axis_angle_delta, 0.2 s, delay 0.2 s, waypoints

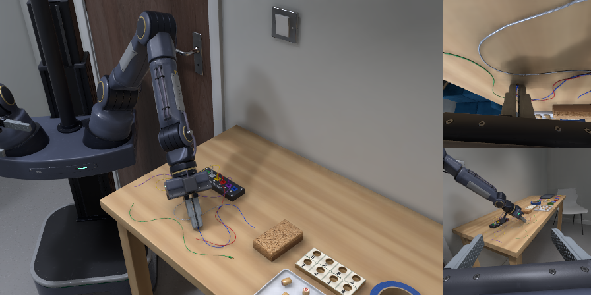R 400 -33 189, 32 94 -7, 95 -33 -1, 110. L 591 419 16, 65 16 -74, -23 97 0, 3. Camera 1488 410 840, -83 7 -56, 11 99 -3

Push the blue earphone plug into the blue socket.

right position: -0.1 0.0 0.0; rotation: 0.30 -0.95 0.08 0.1
left position: 0.1 -0.1 0.6; rotation: -0.34 0.26 0.90 3.0; gripper: 0.0
